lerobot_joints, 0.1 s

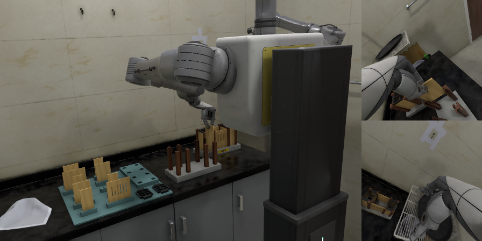R joints 58 88 -34 87 -99 77 -158, 634 -480 533, 0 0 -100, 99 -14 0, 104, tips 9 -10 133, 25 112 135, 7 113 135, -11 113 131. L joints 85 21 -93 87 96 -30 -14, 597 -173 226, 1 -5 -100, 1 100 -5, 0, tips 18 -45 134, 18 -59 135, 7 -48 68, -11 -47 60. Torso joints 797. Base. Camera -608 692 647, 84 -48 -25, -51 -86 -5
{"right_j1.pos": 58.1, "right_j2.pos": 87.7, "right_j3.pos": -33.7, "right_j4.pos": 86.6, "right_j5.pos": -98.9, "right_j6.pos": 76.6, "right_j7.pos": -157.6, "right_grip.pos": 100, "right_thumb_x.pos": 8.8, "right_thumb_y.pos": -10.0, "right_thumb_z.pos": 133.1, "right_index_x.pos": 24.9, "right_index_y.pos": 112.2, "right_index_z.pos": 134.9, "right_middle_x.pos": 6.5, "right_middle_y.pos": 112.7, "right_middle_z.pos": 135.3, "right_ring_x.pos": -11.4, "right_ring_y.pos": 113.1, "right_ring_z.pos": 131.3, "left_j1.pos": 84.8, "left_j2.pos": 21.2, "left_j3.pos": -92.5, "left_j4.pos": 86.8, "left_j5.pos": 96.3, "left_j6.pos": -30.1, "left_j7.pos": -14.4, "left_grip.pos": 0, "left_thumb_x.pos": 17.6, "left_thumb_y.pos": -44.8, "left_thumb_z.pos": 133.7, "left_index_x.pos": 17.6, "left_index_y.pos": -58.5, "left_index_z.pos": 134.9, "left_middle_x.pos": 7.0, "left_middle_y.pos": -48.4, "left_middle_z.pos": 67.8, "left_ring_x.pos": -10.7, "left_ring_y.pos": -47.0, "left_ring_z.pos": 60.1, "t1.pos": 797.2, "forward.pos": 0.0, "left.pos": 0.0, "turn_left.pos": 0.0}

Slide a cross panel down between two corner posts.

{"right_j1.pos": 58.2, "right_j2.pos": 87.7, "right_j3.pos": -33.8, "right_j4.pos": 86.6, "right_j5.pos": -98.9, "right_j6.pos": 76.6, "right_j7.pos": -157.6, "right_grip.pos": 100, "right_thumb_x.pos": 8.8, "right_thumb_y.pos": -9.9, "right_thumb_z.pos": 133.1, "right_index_x.pos": 24.9, "right_index_y.pos": 112.2, "right_index_z.pos": 134.9, "right_middle_x.pos": 6.5, "right_middle_y.pos": 112.7, "right_middle_z.pos": 135.4, "right_ring_x.pos": -11.4, "right_ring_y.pos": 113.0, "right_ring_z.pos": 131.4, "left_j1.pos": 80.4, "left_j2.pos": 18.4, "left_j3.pos": -93.7, "left_j4.pos": 82.7, "left_j5.pos": 94.0, "left_j6.pos": -28.5, "left_j7.pos": -16.1, "left_grip.pos": 0, "left_thumb_x.pos": 20.6, "left_thumb_y.pos": -70.7, "left_thumb_z.pos": 121.8, "left_index_x.pos": 22.5, "left_index_y.pos": -32.9, "left_index_z.pos": 122.1, "left_middle_x.pos": 7.0, "left_middle_y.pos": -48.4, "left_middle_z.pos": 67.7, "left_ring_x.pos": -10.6, "left_ring_y.pos": -47.1, "left_ring_z.pos": 60.1, "t1.pos": 797.0, "forward.pos": 0.0, "left.pos": 0.0, "turn_left.pos": 0.0}
